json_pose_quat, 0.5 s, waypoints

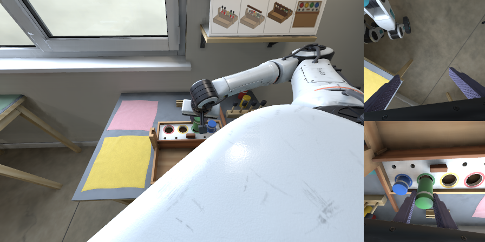R 353 -359 114, 26 -34 -90, 78 62 0, 42. L 341 371 262, 0 0 -100, 0 100 0, 128. Base. Head -42 50. Camera 127 -52 552, 48 -43 -77, -67 -74 0
{"right": {"position": [0.353, -0.359, 0.114], "rotation": [0.197, 0.425, 0.878, -0.096], "gripper": 0.042}, "left": {"position": [0.341, 0.371, 0.262], "rotation": [0.000, 0.000, 1.000, 0.000], "gripper": 0.128}, "base": [0.000, 0.000, 0.000], "head": [-0.733, 0.874]}

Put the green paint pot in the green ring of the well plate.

{"right": {"position": [0.353, -0.359, 0.108], "gripper": 0.036}}
